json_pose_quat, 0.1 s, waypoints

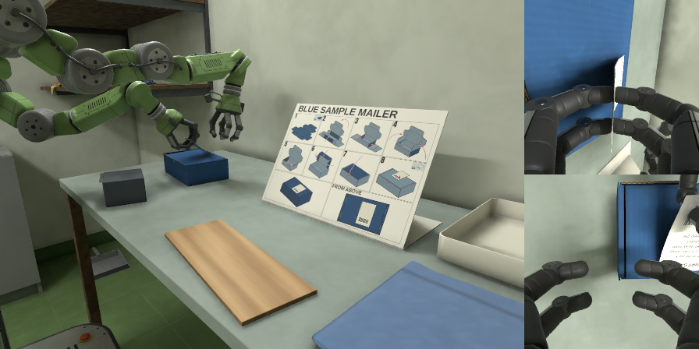R 618 -115 943, -27 2 -96, 8 100 0, 42, tips 19 -29 131, 18 29 131, -18 29 131, -18 -29 131. L 564 -1 923, 69 -6 -72, 72 -4 69, 0, tips 18 7 130, 18 -4 130, -18 -5 130, -18 7 131. Base. Camera 18 -1109 1141, 59 76 -27, 79 -61 -2
{"right": {"position": [0.618, -0.115, 0.943], "rotation": [0.136, -0.041, -0.990, -0.006], "gripper": 0.042, "thumb": [0.019, -0.029, 0.131], "index": [0.018, 0.029, 0.131], "middle": [-0.018, 0.029, 0.131], "ring": [-0.018, -0.029, 0.131]}, "left": {"position": [0.564, -0.001, 0.923], "rotation": [0.277, 0.677, 0.635, 0.248], "gripper": 0.000, "thumb": [0.018, 0.007, 0.130], "index": [0.018, -0.004, 0.130], "middle": [-0.018, -0.005, 0.130], "ring": [-0.018, 0.007, 0.131]}, "base": [0.000, 0.000, 0.000]}

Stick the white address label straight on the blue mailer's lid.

{"right": {"position": [0.610, -0.034, 0.919], "rotation": [0.125, -0.041, -0.991, -0.006]}, "left": {"position": [0.548, 0.002, 0.896], "rotation": [0.278, 0.677, 0.634, 0.249], "thumb": [0.018, -0.005, 0.120], "index": [0.018, 0.014, 0.117], "middle": [-0.018, 0.014, 0.117], "ring": [-0.018, -0.017, 0.111]}}
